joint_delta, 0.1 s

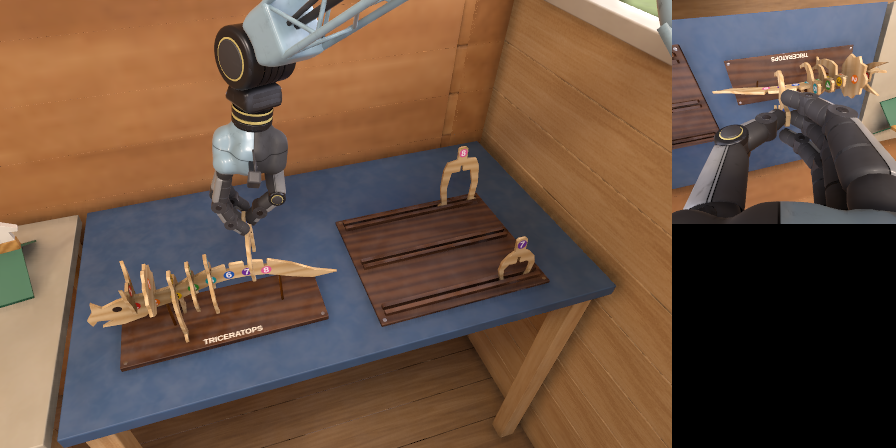R joints -14 47 23 82 -10 48 -52, 742 419 250, 0 18 -98, 4 98 18, 1, tips 0 -9 176, 30 4 176, 0 15 180, -30 4 176. Torso joints 595. Camera 125 372 778, 72 -13 -68, -18 -98 -1

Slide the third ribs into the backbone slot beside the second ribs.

R484528519477483502455499t500508497i500501500m500485495r500500500
